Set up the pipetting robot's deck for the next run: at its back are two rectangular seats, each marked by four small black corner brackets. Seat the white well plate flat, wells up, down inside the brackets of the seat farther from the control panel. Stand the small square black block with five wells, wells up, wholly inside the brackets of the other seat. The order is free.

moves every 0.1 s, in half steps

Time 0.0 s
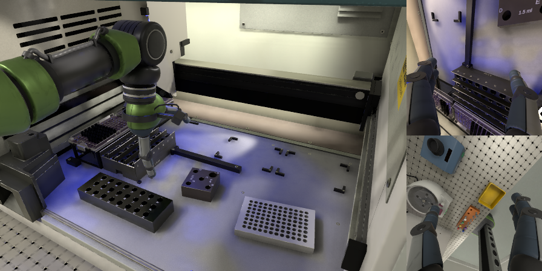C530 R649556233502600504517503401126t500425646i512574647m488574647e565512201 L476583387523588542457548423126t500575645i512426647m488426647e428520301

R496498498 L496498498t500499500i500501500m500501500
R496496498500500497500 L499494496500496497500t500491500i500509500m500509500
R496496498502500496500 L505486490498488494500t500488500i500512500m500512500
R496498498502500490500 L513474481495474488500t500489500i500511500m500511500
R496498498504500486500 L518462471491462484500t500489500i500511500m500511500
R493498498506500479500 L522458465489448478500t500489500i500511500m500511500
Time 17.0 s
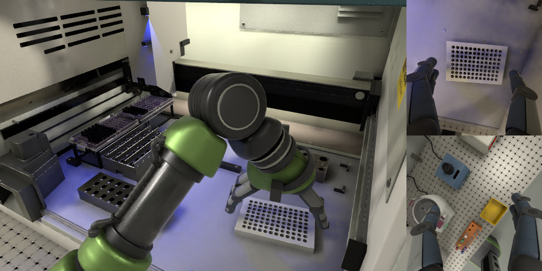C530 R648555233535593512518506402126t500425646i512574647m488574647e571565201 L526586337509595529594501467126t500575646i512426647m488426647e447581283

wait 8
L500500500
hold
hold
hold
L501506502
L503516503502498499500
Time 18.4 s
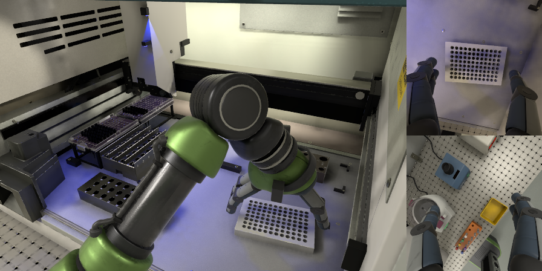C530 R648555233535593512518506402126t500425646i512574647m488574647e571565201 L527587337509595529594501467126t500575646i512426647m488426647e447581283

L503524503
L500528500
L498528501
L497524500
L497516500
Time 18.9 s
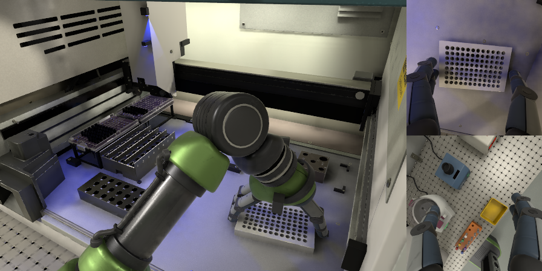C530 R648555233535593512518506402126t500425646i512574647m488574647e571565201 L527592337509595529595501468126t500575646i512426647m488426647e446582282

hold
hold
Lt500496500i500504500m500504500
Lt500495500i500505500m500505500
Li500505500m500505500
Lt500499501i500501501m500501501
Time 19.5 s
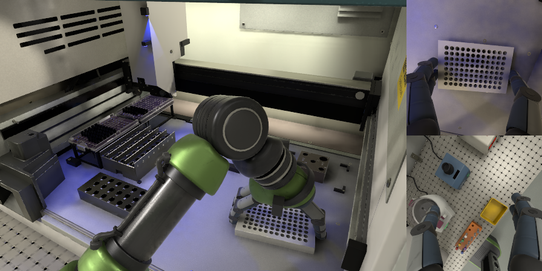C530 R648555233535593512518506402126t500425646i512574647m488574647e571565201 L527593337509595529595501468126t500573645i512429646m488429646e446583282

Lt500494503i500504502m500504502
Lt500489504i500508503m500508503
Lt500488504i500509503m500510503
Li500509503
Lt500489503m500510503
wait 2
L497486500
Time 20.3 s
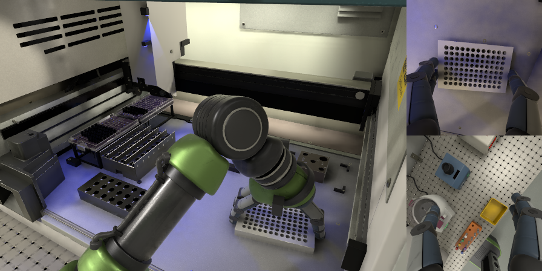C530 R648555233535593512518506402126t500425646i512574647m488574647e571565201 L527593337509595529595501468124t500571646i512430647m488429647e446583282

L496472501
L496452511499502498500
L494444527
L490452559500506500500
L487470591500510500500
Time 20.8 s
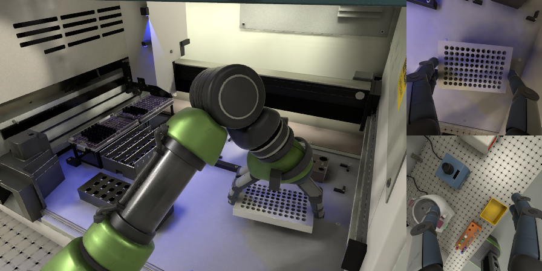C530 R648555233535593512518506402126t500425646i512574647m488574647e571565201 L527585343509595529594501466124t500571646i512430647m488429647e448579286

L482484616500512500500
L481492628500512500500
L481496631502512499500
L482498629502514499500
L482498622502512499500
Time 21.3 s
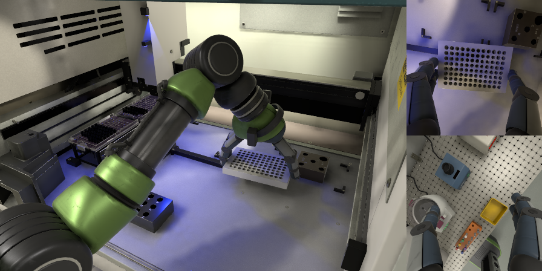C530 R648555233535593512518506402126t500425646i512574647m488574647e571565201 L524584369512595528591501457124t500571646i512430647m488429647e448567301

L482500611502512499500
L484506591
L486512573500506500500
L489520557500504500500
L491524548
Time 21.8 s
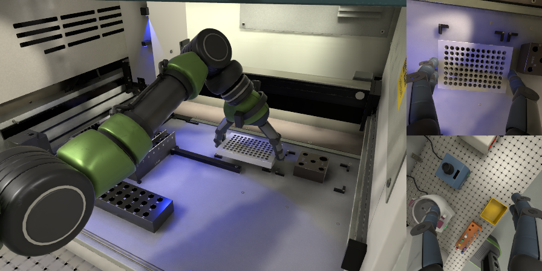C530 R648555233535593512518506402126t500425646i512574647m488574647e571565201 L522586385513595527588501453124t500571646i512430647m488429647e448554312

L493524538502502499500
L492520528502502499500
L493512517
hold
hold
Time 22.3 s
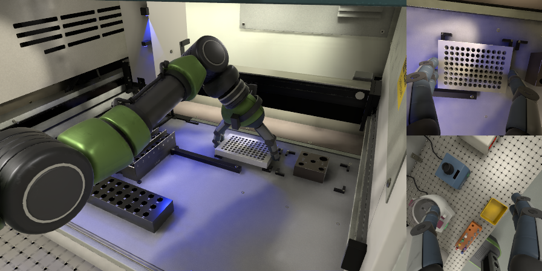C530 R648555233535593512518506402126t500425646i512574647m488574647e571565201 L521590391514595527588501452124t500571646i512430647m488429647e447549315

hold
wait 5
L502498506502500499500
L508500512503500497500
L509500513
L505502509503500497500
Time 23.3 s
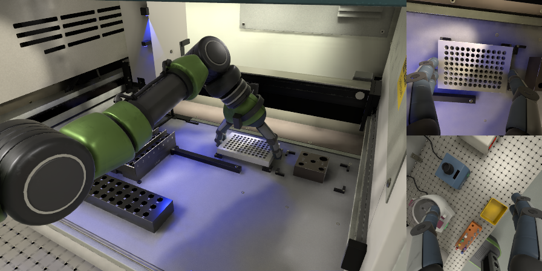C530 R648555233535593512518506402126t500425646i512574647m488574647e571565201 L523590393514595528588501452124t500571646i512430647m488429647e448547316

L500504503
L497506500
L496510498
L496512498
L496510498
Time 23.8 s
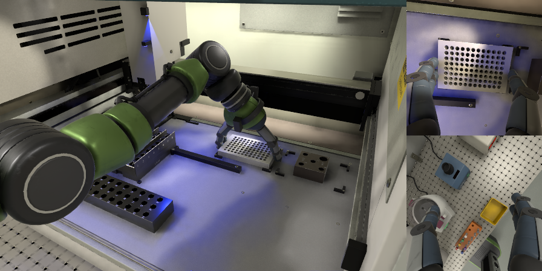C530 R648555233535593512518506402126t500425646i512574647m488574647e571565201 L523593394515595529588501452124t500571646i512430647m488429647e448547316

hold
hold
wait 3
L496500495
hold
hold
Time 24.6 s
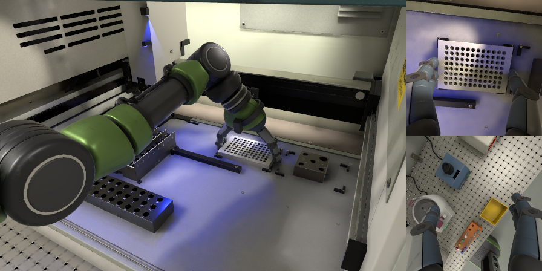C530 R648555233535593512518506402126t500425646i512574647m488574647e571565201 L523593394515595529588501452124t500571646i512429647m488429647e448547316

Lt500490503m500511503
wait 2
Lt500495502i500505502m500506502
L496500498t500499500i500500501m500500501
Lt500501500i500498500m500498500
Lt500501500
L496492498
L496480498
L496464493
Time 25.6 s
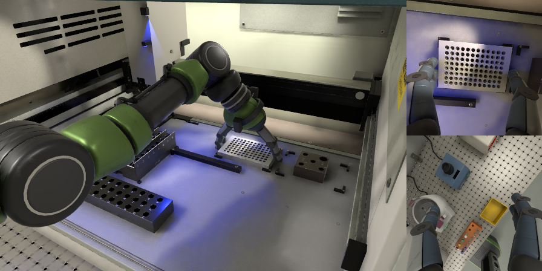C530 R648555233535593512518506402126t500425646i512574647m488574647e571565201 L523592393515595529588501452126t500573646i512427647m488427647e448547316

L497450484502500499500
L495442464503500497500t500501500i500499500m500499500
L493438440506500495500t500502500
L490436418508500493500
L490436406509500495500i500500499
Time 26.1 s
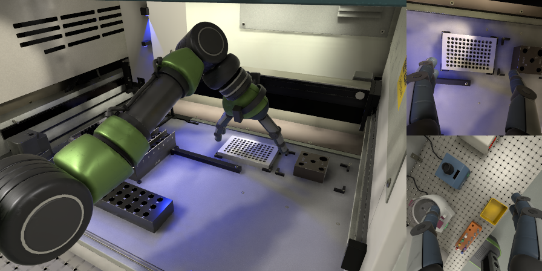C530 R648555233535593512518506402126t500425646i512574647m488574647e571565201 L522580384518593532588500452126t500575646i512426647m488426647e447556311

L490438406509500495500
L492444414509500495500t500500499
L493454431i500499500
L495466451503500497500
L495478470502500499500t500501500
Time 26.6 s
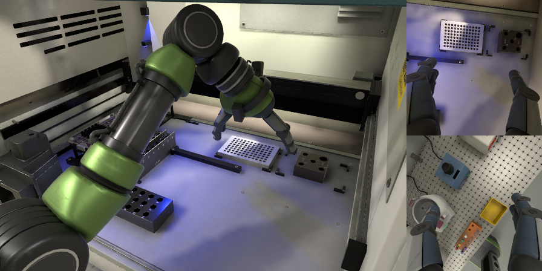C530 R648555233535593512518506402126t500425646i512574647m488574647e571565201 L521571370520591537588500452126t500574645i512426646m488426647e447567303

L497488484
hold
hold
hold
hold
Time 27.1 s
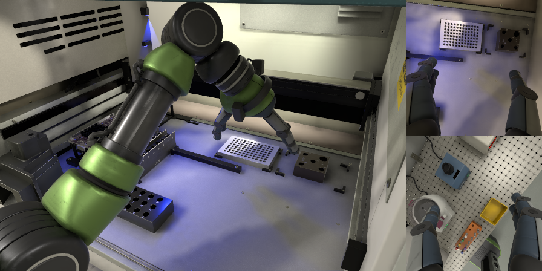C530 R648555233535593512518506402126t500425646i512574647m488574647e571565201 L521570368520591537588500452126t500575646i512426647m488426647e447567302

hold
hold
L497498500
hold
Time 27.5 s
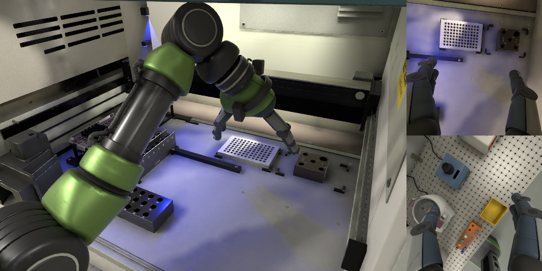C530 R648555233535593512518506402126t500425646i512574647m488574647e571565201 L521570368520591537588500452126t500575646i512426647m488426647e447567302

hold
hold
hold
hold
hold
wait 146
done
